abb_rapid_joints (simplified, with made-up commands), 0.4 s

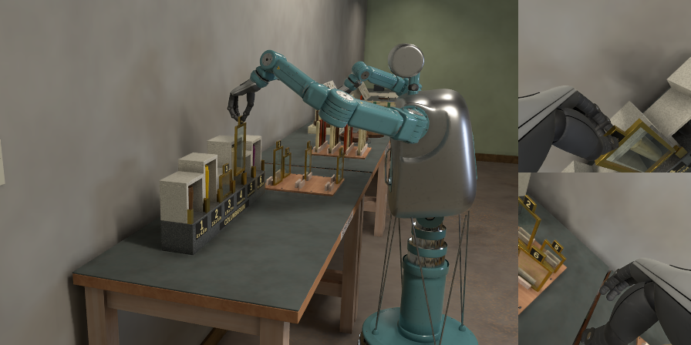R joints 145 80 -107 128 84 -82 48, 445 -336 264, 0 0 -100, 100 -1 0, 56, tips 14 11 124, 21 82 126, 4 82 126. L joints 121 52 -82 78 80 -79 24, 632 350 337, 7 0 -100, -100 2 -7, 2, tips 16 -38 124, 21 -56 125, 5 -55 125. Torso joints 236. Base. Camera -24 2070 612, 31 -92 -25, -94 -33 1
T_ROB_R: MoveAbsJ [144.7,80.5,-107.1,128.0,84.2,-81.7,48.5], v10, fine, tool0;
T_ROB_R: g_MoveTo 55.8;
T_ROB_R: Set_thumb [14.4,11.1,124.3];
T_ROB_R: Set_index [21.1,81.8,125.6];
T_ROB_R: Set_middle [4.4,82.0,125.6];
T_ROB_L: MoveAbsJ [121.0,51.9,-82.0,77.5,80.0,-78.6,24.5], v10, fine, tool0;
T_ROB_L: g_MoveTo 2.1;
T_ROB_L: Set_thumb [15.5,-38.3,124.0];
T_ROB_L: Set_index [20.8,-55.7,125.0];
T_ROB_L: Set_middle [4.6,-55.3,125.2];
Set_torso [236.1];
Set_base [0.0,0.0,0.0];

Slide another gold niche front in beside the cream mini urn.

T_ROB_R: MoveAbsJ [144.7,80.5,-107.1,128.1,84.2,-81.7,48.4], v10, fine, tool0;
T_ROB_R: g_MoveTo 56.1;
T_ROB_R: Set_thumb [14.6,11.1,124.3];
T_ROB_R: Set_index [21.1,82.0,125.6];
T_ROB_R: Set_middle [4.3,82.6,125.6];
T_ROB_L: MoveAbsJ [118.6,52.5,-82.0,78.5,78.9,-75.8,24.9], v50, fine, tool0;
T_ROB_L: g_MoveTo 0.0;
T_ROB_L: Set_thumb [16.6,-55.6,117.1];
T_ROB_L: Set_index [20.1,-44.4,120.5];
T_ROB_L: Set_middle [4.8,-47.5,121.3];
